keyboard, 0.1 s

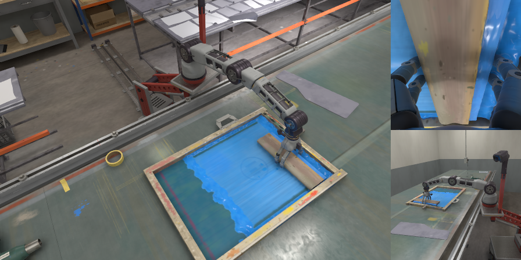R 420 1078 758, 6 99 -9, 84 0 55, 113, tips 18 -63 147, 18 66 147, -18 65 147, -18 -64 147. Base. Camera 1097, -4 74 67, 100 6 0

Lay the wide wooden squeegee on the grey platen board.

> r1 x21 thumb 0 22 -4 index 0 -30 -10 middle 0 -30 -10 ring 0 30 -10
